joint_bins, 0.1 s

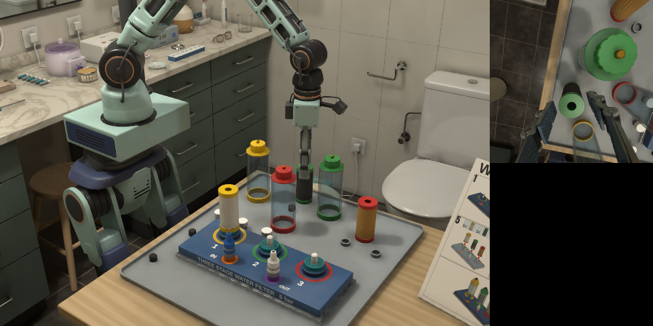R joints -40 35 -28 104 22 46 -28, 492 157 109, 0 0 -100, 49 -87 0, 60. Torso joints 435. Base. Camera 1167 -946 794, -55 70 -47, 79 61 -2

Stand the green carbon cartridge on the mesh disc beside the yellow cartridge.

129 129 129 128 129 127 127 110 128 128 128 128
